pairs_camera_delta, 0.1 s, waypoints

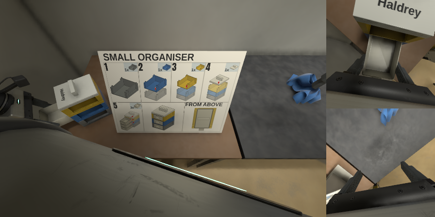R 491 -44 339, 3 46 89, 87 43 -25, 110. L -407 27 460, 30 31 90, 51 75 -43, 77. Base. Head 17 60. Camera 1340, 0 -50 -87

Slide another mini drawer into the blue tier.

R: position x=+0 y=+0 z=+0 | L: position x=+20 y=-10 z=+6 rotation rx=-0.4 ry=-0.2 rz=-0.4 grip=-10 | base forward=+0 left=+0 turn_left=+0.0 | head pan=-0.1 tilt=+0.2
